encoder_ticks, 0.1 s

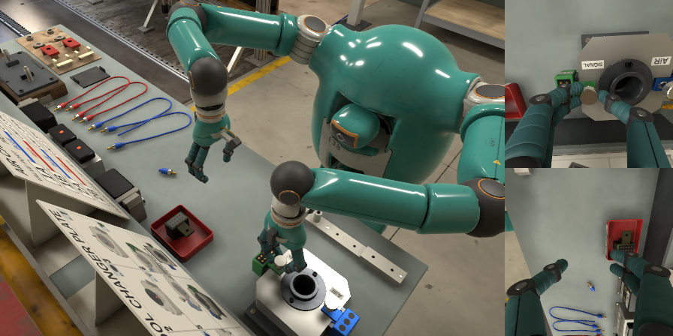R joints 102 66 -71 103 104 -94 63, 463 -190 183, -1 1 -100, 100 -5 -1, 62, tips 0 -40 145, 12 39 146, -12 39 146. L joints 101 38 -73 80 -86 92 144, 523 54 117, 0 2 -100, 16 99 2, 20, tips 0 21 146, 12 -16 147, -12 -17 147. Torso joints 465. Base. Camera 890 249 803, -55 -43 -72, -64 77 4
3213,2804,1237,3221,3229,982,2766,62,0,-40,145,12,39,146,-12,39,146,3202,2486,1212,2957,1065,3092,3686,20,0,21,146,12,-16,147,-12,-17,147,465,0,0,2048

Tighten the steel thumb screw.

3213,2804,1237,3221,3229,982,2767,63,0,-41,145,12,39,146,-12,39,146,3201,2487,1212,2958,1065,3092,3674,3,0,5,140,12,-7,143,-12,-8,143,465,0,0,2048
